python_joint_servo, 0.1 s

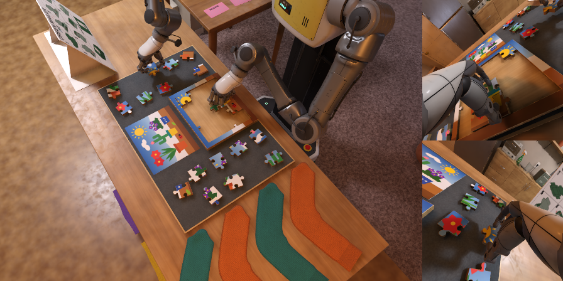R joints 87 65 -115 111 -145 46 -77, 581 -293 888, 1 0 -100, 100 -10 1, 26, tips 15 21 122, 17 78 124, 7 48 68, -11 46 61. L joints 26 17 -73 126 -8 -110 80, 423 -7 876, 0 0 -100, -100 -4 0, 29, tips 14 -19 122, 17 -82 123, 7 -47 80, -11 -44 71. Torso joints 786. Base. Camera 883 606 1896, -27 -41 -87, -83 56 0
right.servo_j([1.524, 1.130, -2.015, 1.932, -2.524, 0.807, -1.352])
right.gripper.move(0.026)
right.move_thumb(0.015, 0.021, 0.122)
right.move_index(0.017, 0.078, 0.124)
right.move_middle(0.007, 0.048, 0.068)
right.move_ring(-0.011, 0.046, 0.061)
left.servo_j([0.460, 0.303, -1.273, 2.195, -0.141, -1.919, 1.401])
left.gripper.move(0.029)
left.move_thumb(0.014, -0.019, 0.122)
left.move_index(0.017, -0.082, 0.123)
left.move_middle(0.007, -0.047, 0.080)
left.move_ring(-0.011, -0.044, 0.071)
torso.move(0.786)
base.move(0.000, 0.000, 0.000)

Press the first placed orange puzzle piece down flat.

right.servo_j([1.518, 1.132, -1.987, 1.951, -2.513, 0.860, -1.296])
right.gripper.move(0.010)
right.move_thumb(0.016, 0.034, 0.119)
right.move_index(0.019, 0.066, 0.120)
right.move_ring(-0.011, 0.046, 0.062)
left.servo_j([0.464, 0.300, -1.267, 2.207, -0.138, -1.934, 1.395])
left.gripper.move(0.030)
left.move_thumb(0.014, -0.018, 0.123)
